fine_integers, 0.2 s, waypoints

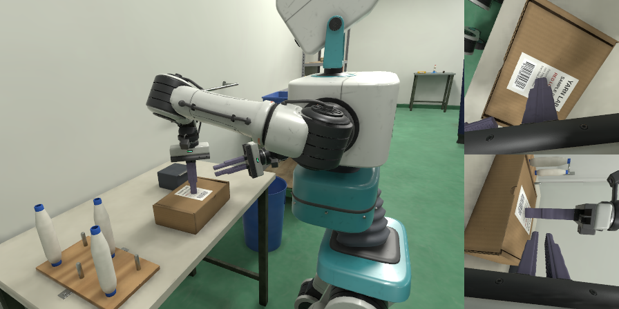R 460 -75 132, 71 69 -16, 21 1 98, 13. L 506 16 86, 0 0 -100, 79 61 0, 0. Base. Camera -34 701 515, 46 -83 -33, -88 -47 -4
45986,-7545,13157,9606,18861,17034,1322,50642,1588,8631,-13828,-28194,-47,0,0,0,0

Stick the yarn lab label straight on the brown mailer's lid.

46001,-7565,13193,9624,18815,17035,1322,50655,1558,8160,-13838,-28164,-41,0,-8,-2,-4
